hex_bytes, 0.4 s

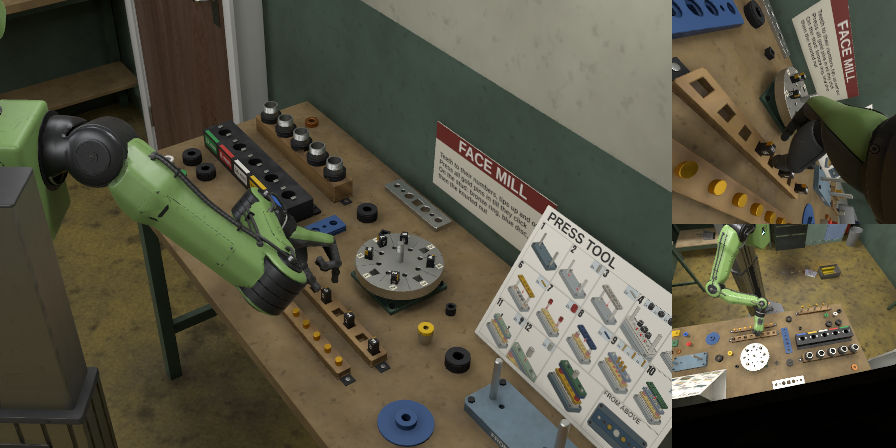R -31 1192 1315, 29 86 -43, 84 -1 54, 15, tips 15 26 125, 15 68 125, 6 43 74, -10 40 66. Base. Camera 2063, 0 62 78, 100 1 0

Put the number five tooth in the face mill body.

8708148C48388527E4DD07FE8248007FA7ED800800800800800800800800800800
